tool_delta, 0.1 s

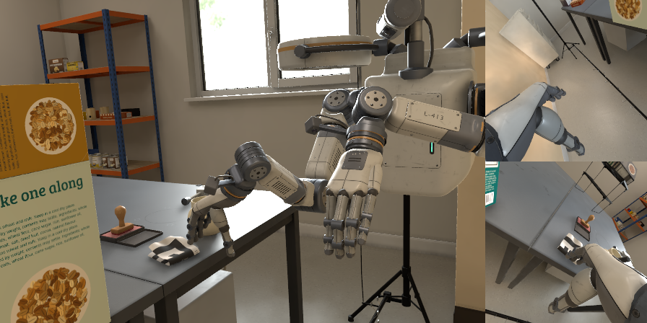R -92 329 858, -5 100 6, -79 -7 60, 95, tips 15 -8 124, 21 101 125, 4 103 125, -13 102 121, -28 102 104. L 150 245 641, 0 100 0, 54 0 84, 96, tips 15 12 123, 21 -106 124, 4 -106 125, -13 -107 122, -28 -104 102. Camera 1136, -1 17 98, 100 7 0

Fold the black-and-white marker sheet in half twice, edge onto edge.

R495527501503500505492t500504500i500496500m500495500r500496500l500498501 L500500500
